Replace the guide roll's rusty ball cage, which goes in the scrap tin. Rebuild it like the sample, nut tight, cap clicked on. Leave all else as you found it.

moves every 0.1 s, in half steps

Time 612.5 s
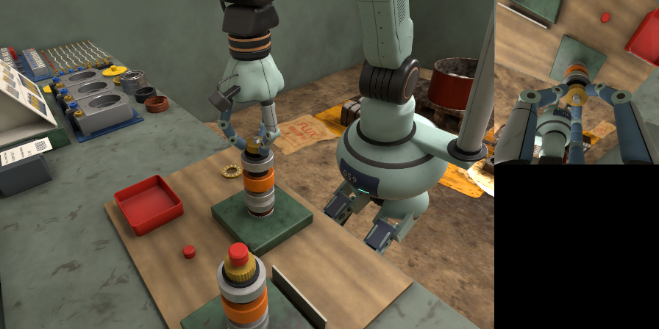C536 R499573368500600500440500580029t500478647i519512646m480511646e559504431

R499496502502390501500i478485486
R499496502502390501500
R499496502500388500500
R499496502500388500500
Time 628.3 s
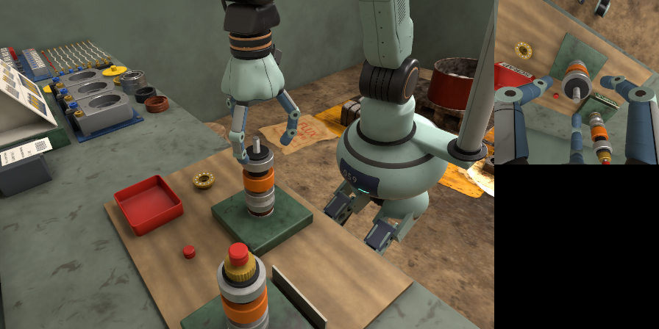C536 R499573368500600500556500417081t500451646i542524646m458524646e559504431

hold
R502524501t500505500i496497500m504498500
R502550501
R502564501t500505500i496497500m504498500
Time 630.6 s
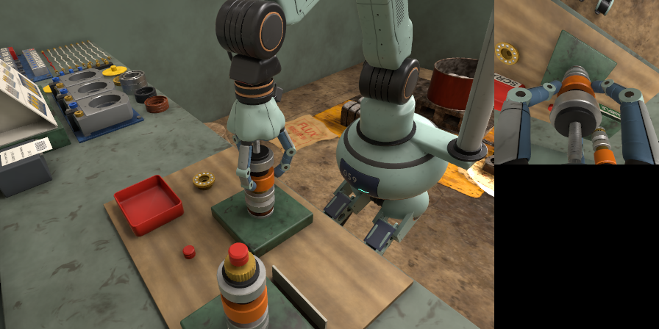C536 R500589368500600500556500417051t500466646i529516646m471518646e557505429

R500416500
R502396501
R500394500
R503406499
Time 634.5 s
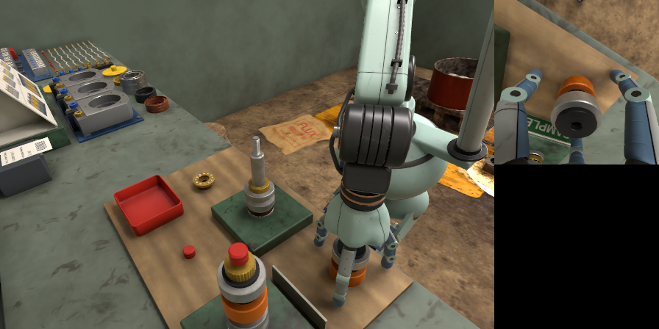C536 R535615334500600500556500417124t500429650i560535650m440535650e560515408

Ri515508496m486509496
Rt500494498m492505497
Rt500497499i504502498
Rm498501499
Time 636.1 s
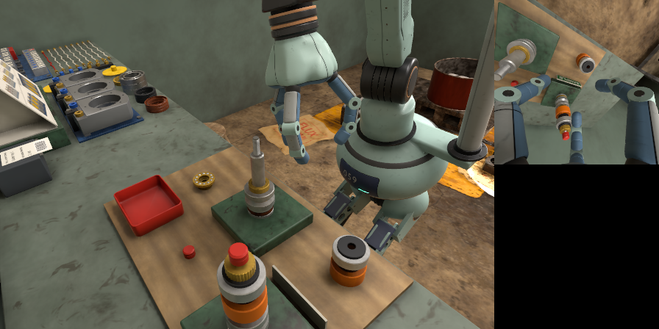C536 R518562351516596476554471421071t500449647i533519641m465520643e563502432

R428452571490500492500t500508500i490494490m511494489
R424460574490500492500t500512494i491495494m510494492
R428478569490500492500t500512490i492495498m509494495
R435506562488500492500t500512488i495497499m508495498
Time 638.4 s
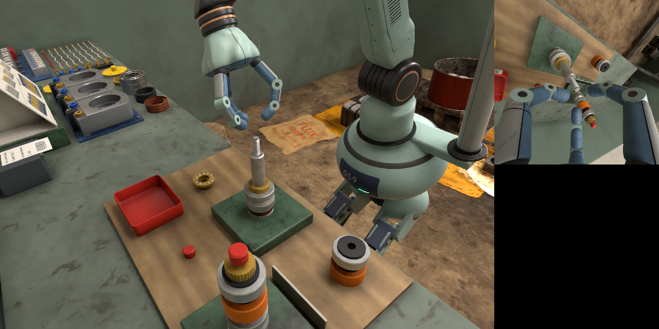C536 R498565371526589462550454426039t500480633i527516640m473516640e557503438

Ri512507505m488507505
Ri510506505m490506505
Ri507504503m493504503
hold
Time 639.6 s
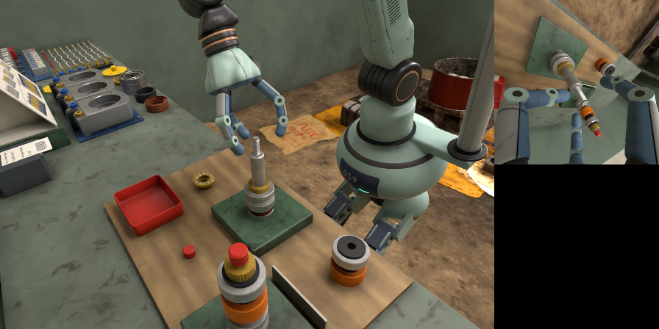C536 R498573371526589462550454427062t500480633i542524647m458524647e555504437

R500590500
R500588500
R499586502
R500580500
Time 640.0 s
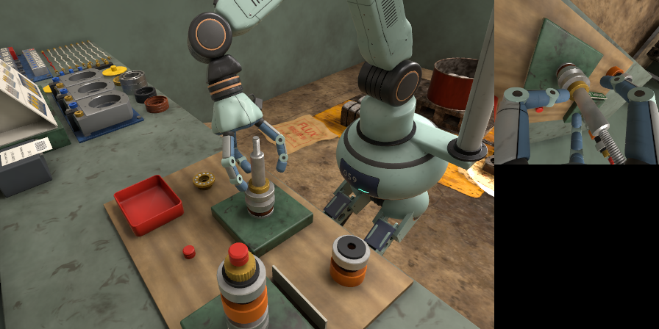C536 R498595371526589462550454427062t500480633i542524647m458524647e551506434

R503560499
R504538495
R504516495
hold
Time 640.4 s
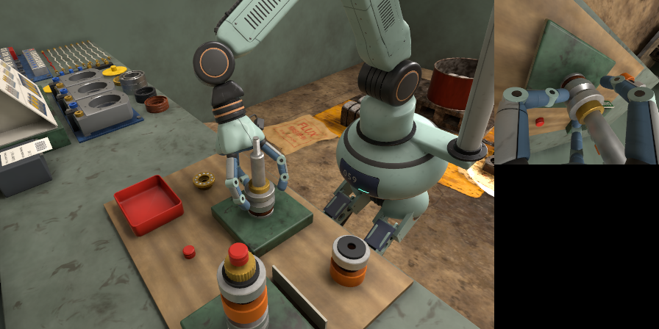C536 R498604370526589462550454427063t500479633i542524647m458524647e548508432

hold
Ri482490500m519489500
Rm518490500
Ri482489500m518490500
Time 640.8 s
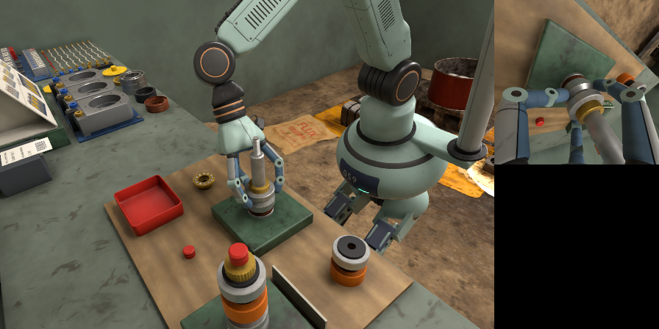C536 R498604370526589462550454427049t500479633i532518648m466519648e548508433

Ri486492499m519489498
Ri480489496m520490496
hold
Ri481491495
Rt500503499
hold
R500506500
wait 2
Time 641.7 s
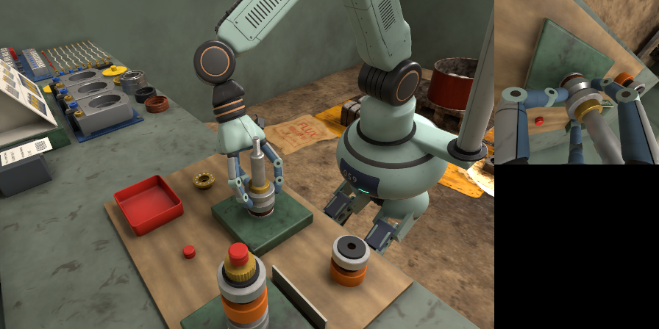C536 R498604370526589461550454427047t500478633i531516649m466517650e549508433

R500482500
R500456500
R500424500
R499398502
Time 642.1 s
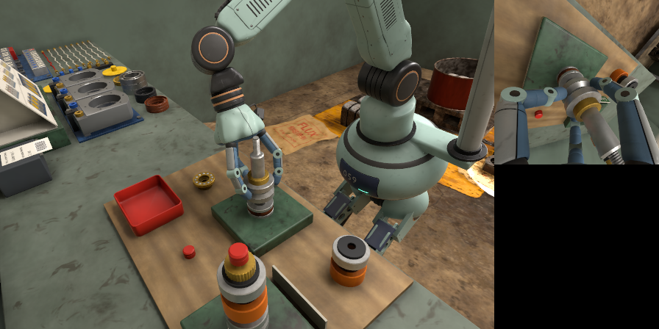C536 R498598370526589462550454426048t500476635i532514650m467516650e551506434

R499388502
R499386502
R499390502
R498394506
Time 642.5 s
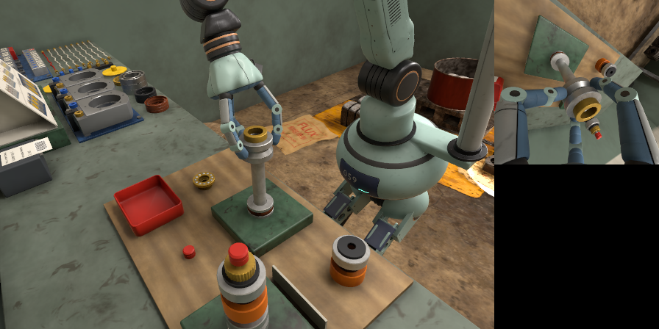C536 R498572370525589462550455426048t500476635i531514650m467516650e556503437

R498414512
R497438520
R496472530
R495506540
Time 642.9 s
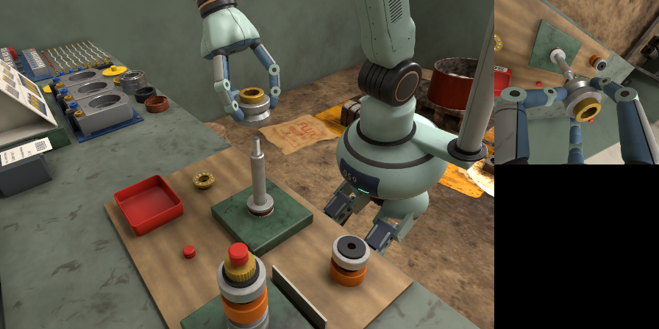C536 R498559374525589462550454426048t500476635i531514650m467516650e558502439

R494542549
R495566553
R494580555
R493588557
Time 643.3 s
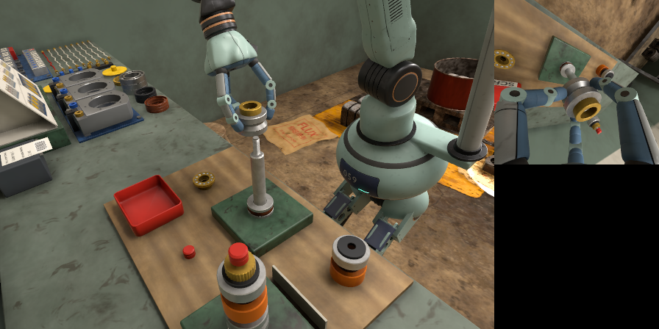C536 R497572385526589462550454427048t500476635i531514650m467516650e559501441

R493590557
R494590555
R493586552
R492586554
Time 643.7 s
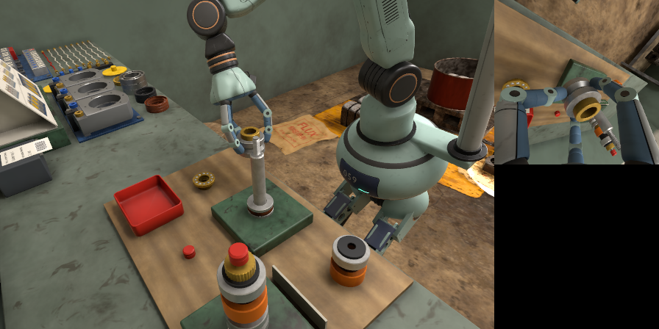C536 R495593397526589461550453427048t500476635i532514650m467516650e556503442

R493582552
R495576547
R497560533
R499540516
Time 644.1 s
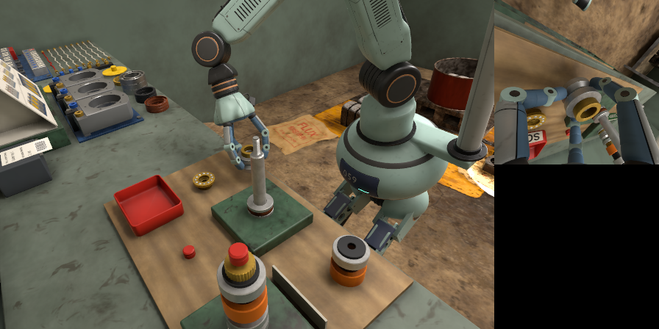C536 R494608406526588461550453427048t500476635i532514650m467516650e549506443

R500520506
hold
hold
hold
hold
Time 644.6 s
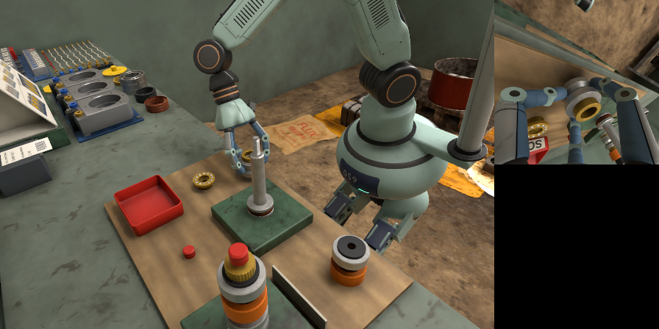C536 R494613407526589462550454427048t500476635i532514650m467516650e547506442

R503504499502500501500
R503512497506500502500
R503514499
R500508500
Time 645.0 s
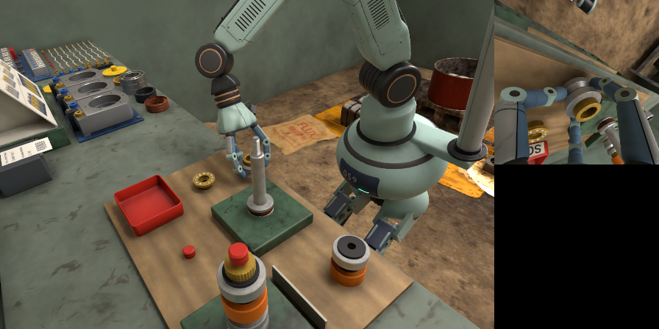C536 R494615406525590464550457425048t500476635i532514650m467516650e547507442

R500502500
hold
hold
Rt500499500i505503500m495503500
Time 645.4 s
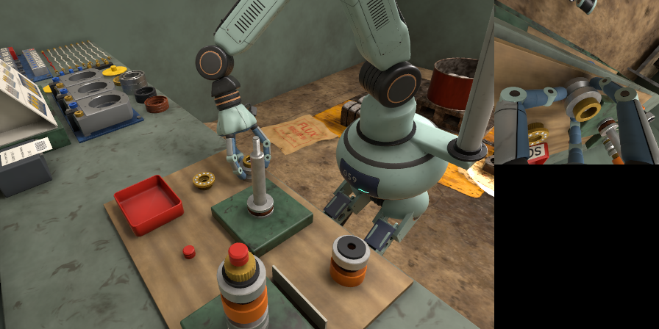C536 R494616406525590464550456425048t500476635i532514650m467516650e547507442

Rt500499500i521512499m484510499
Rt500501500i522513499m478513498
R502502501t500501500i521512498m483510499
Ri502501500m499500500
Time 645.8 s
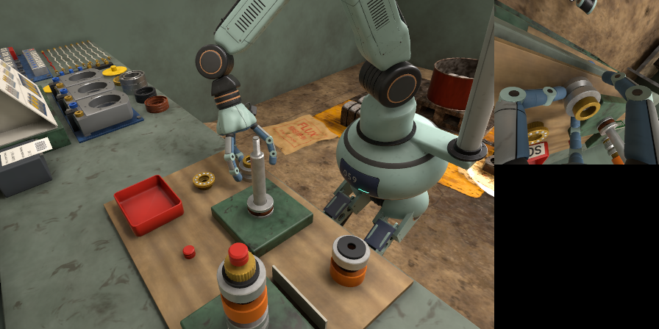C536 R494616407525590464550456425077t500475635i551525649m449526649e547507442

R500502500i493496501m508495501
Ri490494501m510494501
hold
hold
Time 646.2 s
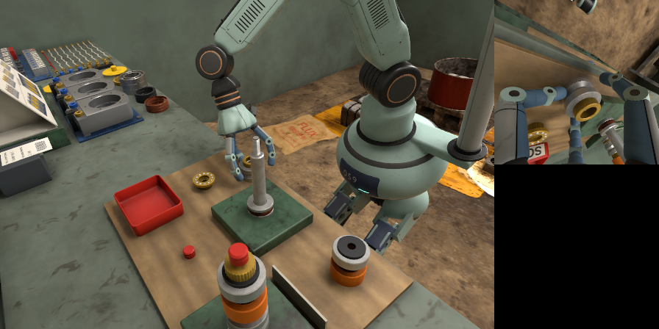C536 R494616407525590464550456425066t500475635i545521650m457522650e547507442

Rm502499500
hold
hold
R497484503
R496464507
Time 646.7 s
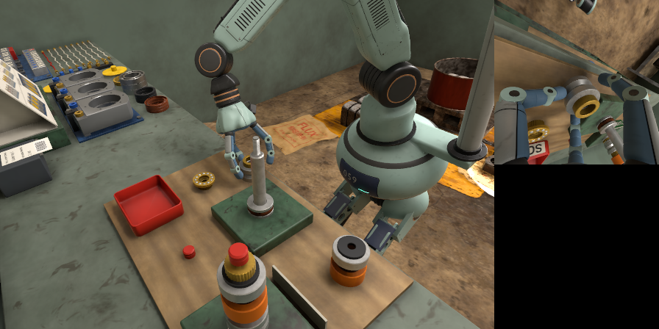C536 R494613407525590464550456425064t500475635i544520650m458521650e547506442

R498448506i499500500
R499446502i499502499m500502499
R498464499i499503498m500503498
R500490500
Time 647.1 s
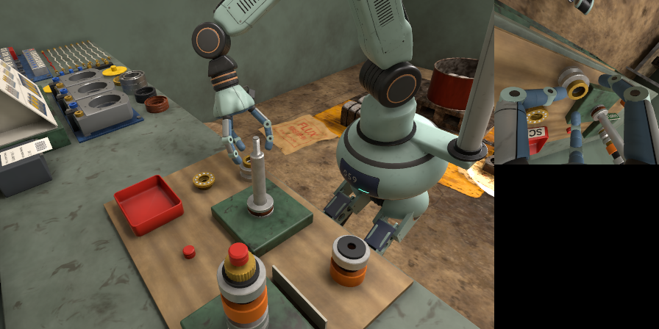C536 R494605408525590464550456425064t500475635i542522648m459523649e552504443

Ri500502498m499502498
hold
R499498497t500495502i495498497m506497496
R501486484t500496499i489495490m510495490
R504478463498500499500t500498497i489495489m511494489
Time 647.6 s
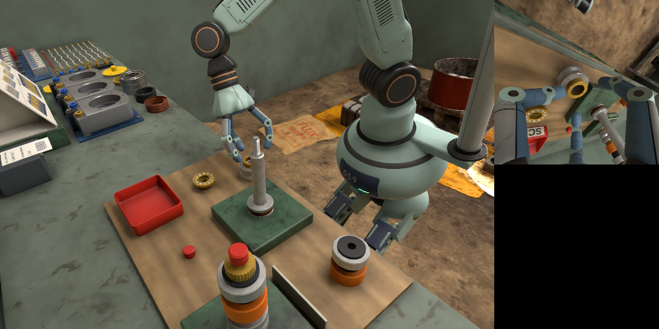C536 R494603406525590464550456425059t500472636i537521644m464521644e552504443

R506486432i489494489m511494489
R508502408498500499500i490494493m510494493
R508510395i490494496m510495496
R510510396496500499500t500498503i492495499m508495499
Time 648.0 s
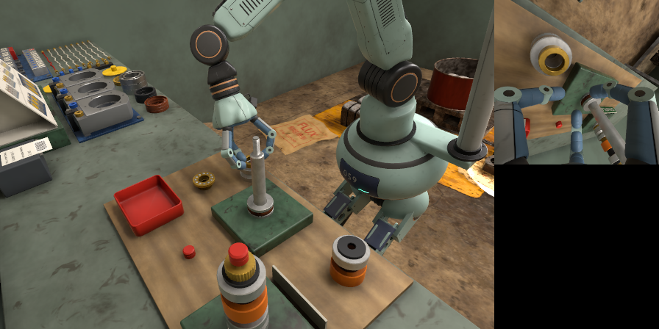C536 R495603388525590464550456426039t500473633i524514633m476514633e551505438

R508508408t500491507i495497499
R506508426t500490507m502499500
R504504457t500505498i488493494m511494494
R502502488498500499500t500506494i498499500m502499500
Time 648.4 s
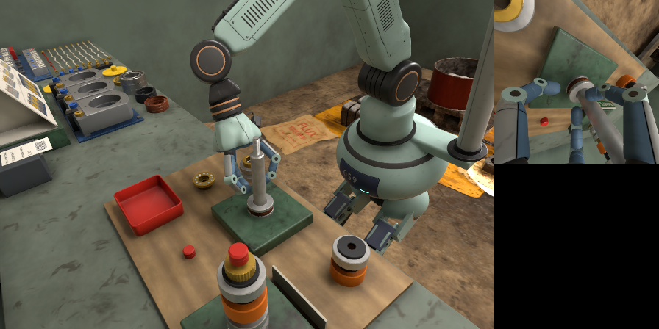C536 R497604373526589463550455426037t500464639i519511632m481511633e548508433

Rt500514494
R499500502
Rt500506499m498501501
Rt500503498i496498498m504498498
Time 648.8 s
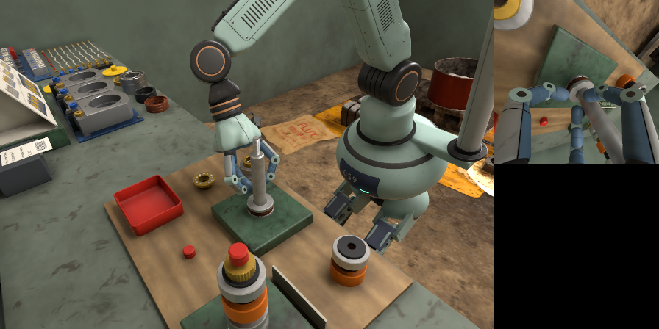C536 R497604372526589462550454427024t500479633i517510632m483510633e548508433

Rt500501500i501500500m499500500
Ri501500500
Ri502501501m498501501
hold
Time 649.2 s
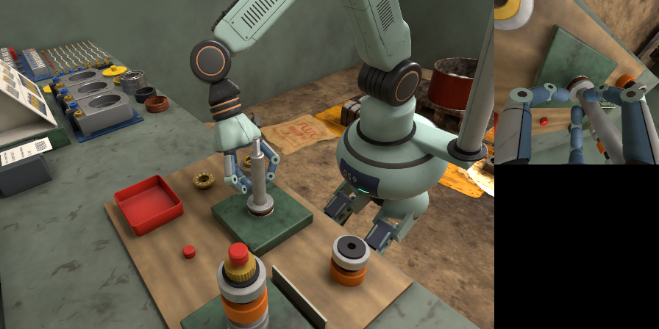C536 R497604373526589462550454427024t500480633i517510632m483509632e548508433

hold
Ri502501507m498502507
Ri515509508m485509508
Ri516509508m484509508
Ri517510507m483510507
Ri512507505m488507505
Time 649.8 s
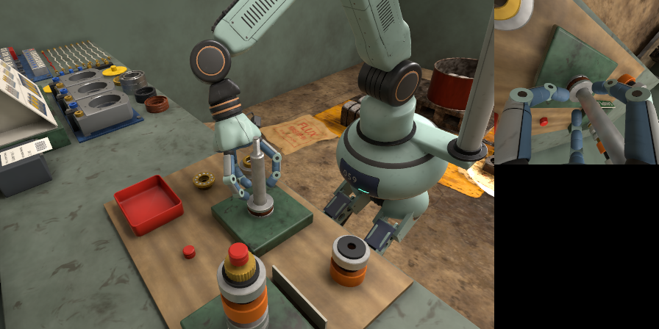C536 R497604373526589462550454427047t500480633i532518642m468518642e548508433

Ri509506505m490506505
Ri506504503
hold
hold
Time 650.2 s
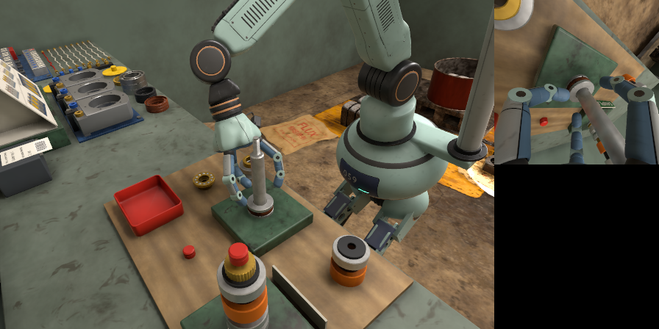C536 R497604373526589462550454427061t500480633i541524647m458524647e548508433

hold
hold
hold
R504514493
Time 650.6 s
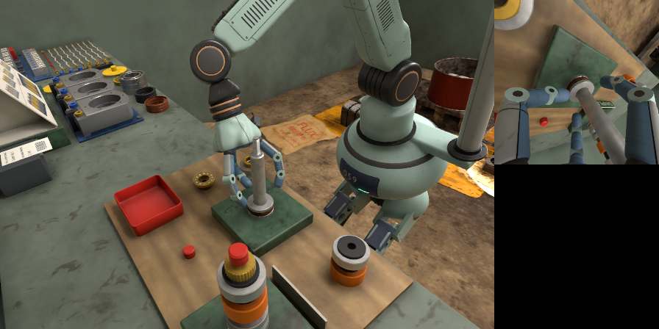C536 R497604373526589462550454427062t500480633i542524647m458524647e548508433

R509526486
R508528484
R506520489
R503510497
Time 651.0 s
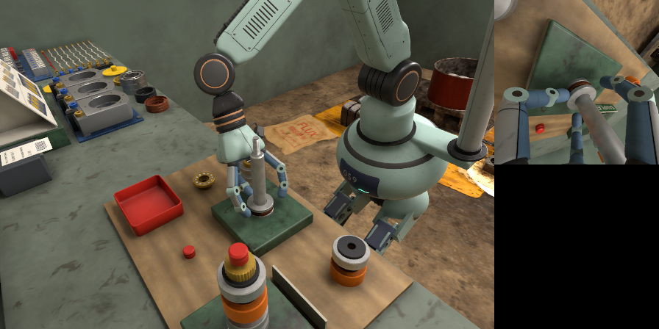C536 R498609370526589462550454427062t500480633i542524647m458524647e546510431

hold
hold
hold
Ri484490500m516490500
Ri484491500m516491500
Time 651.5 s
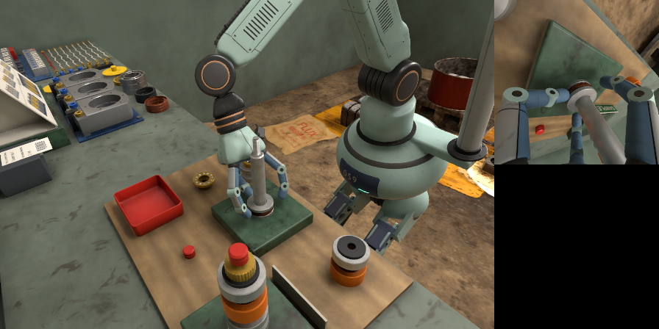C536 R498609370526589462550454427059t500480633i540523647m460523647e546510431

Ri484491500m516491500
Ri489494499m513493499
Ri484491498m517491497
R500502500i483491497
Rt500501499
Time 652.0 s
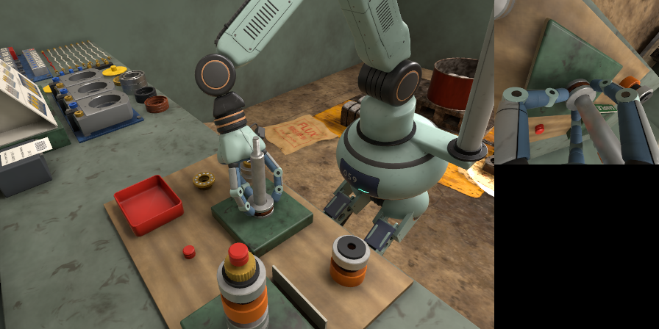C536 R498609370526589462550454427043t500479633i529515649m470516649e546510431

Ri484493496
Ri484494496
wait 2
R500470500
R500434500
R500406500
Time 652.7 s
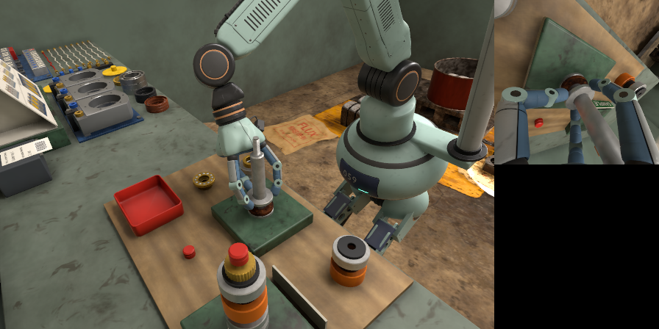C536 R498602370526589462550454427042t500478633i529514650m470515649e549508433

R499398502
R497392501
R498394499
R498396499
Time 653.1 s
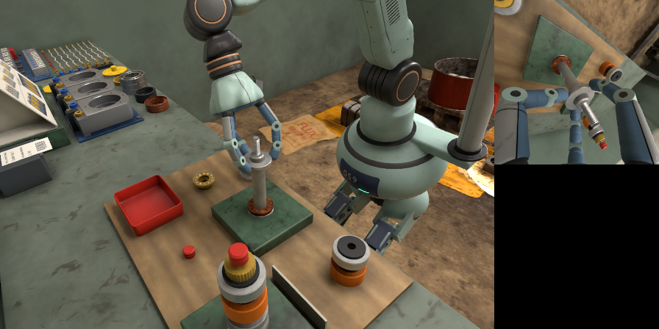C536 R498583370526589462550454426042t500478633i529514650m470514649e555504436

R497402501
R491430508
R482464517
R467506529
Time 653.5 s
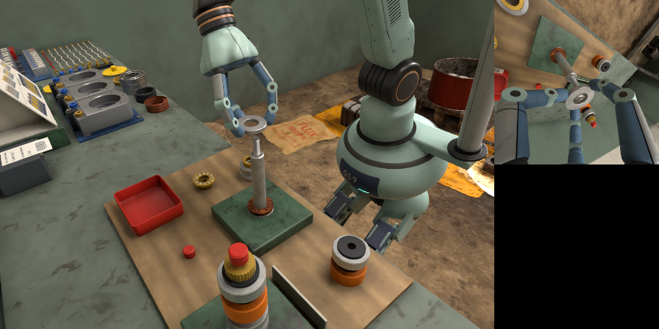C536 R496565372526589462550454426042t500478633i529513650m470514649e556504437

R457546540
R449568546
R448574548
R447576550
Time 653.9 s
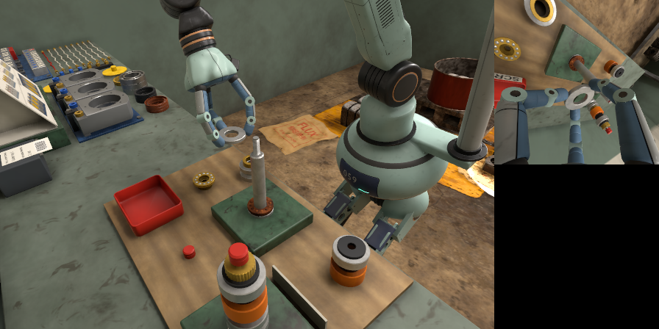C536 R486577381526589462550454427042t500478633i529513650m470514649e549507437

R445576549
R445576549
R445576549
R448574548
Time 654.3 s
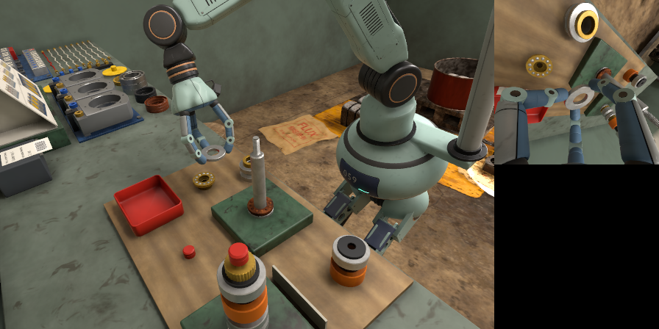C536 R474594392526589462550453427042t500478633i529513650m470514649e538513438

R451572547
R463562534
R478550520
R493528508
